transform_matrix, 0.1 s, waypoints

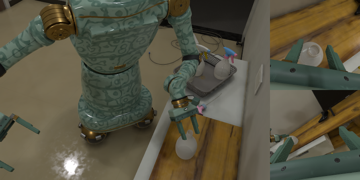R 561 -437 351, 66 67 -34, 58 -74 -33, 110. L 585 150 147, 69 6 -72, 9 -100 1, 55. Camera 1040 -291 959, -66 28 -69, 38 92 1
right matrix: 0.474 0.583 0.660 0.561 -0.023 -0.741 0.671 -0.437 0.880 -0.334 -0.338 0.351; gripper: 0.110
left matrix: 0.715 0.086 0.694 0.585 0.067 -0.996 0.055 0.150 0.696 0.007 -0.718 0.147; gripper: 0.055

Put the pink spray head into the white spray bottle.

right matrix: 0.473 0.583 0.660 0.558 -0.023 -0.741 0.671 -0.392 0.881 -0.333 -0.337 0.341
left matrix: 0.713 0.087 0.696 0.563 0.067 -0.996 0.056 0.149 0.698 0.007 -0.716 0.167
